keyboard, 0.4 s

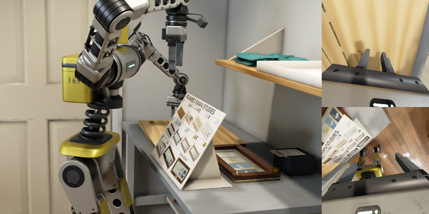R 52 166 1490, 0 100 0, -22 0 -98, 110. L 93 534 2270, -6 100 -5, -99 -5 15, 32. Base. Camera 600, 1 20 98, 100 -3 0

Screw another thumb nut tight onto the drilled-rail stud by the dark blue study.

L> a60 r3 w71 i2 q15 l2
